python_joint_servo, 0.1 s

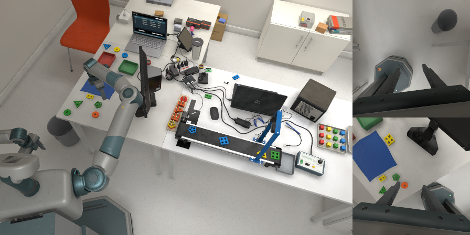R joints 104 35 -106 77 -77 85 -70, 712 -265 242, -1 0 -100, -94 -35 1, 77. L joints 82 40 -93 136 -101 88 -19, 417 152 119, 1 0 -100, 90 -43 1, 78. Torso joints 672. Base. Camera -359 -486 1627, 50 -13 -86, -21 -98 3
right.servo_j([1.815, 0.603, -1.857, 1.345, -1.342, 1.481, -1.224])
right.gripper.move(0.077)
left.servo_j([1.425, 0.699, -1.631, 2.371, -1.769, 1.543, -0.334])
left.gripper.move(0.078)
torso.move(0.672)
base.move(0.000, 0.000, 0.000)

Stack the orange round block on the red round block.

right.servo_j([1.729, 0.550, -1.863, 1.342, -1.390, 1.396, -1.201])
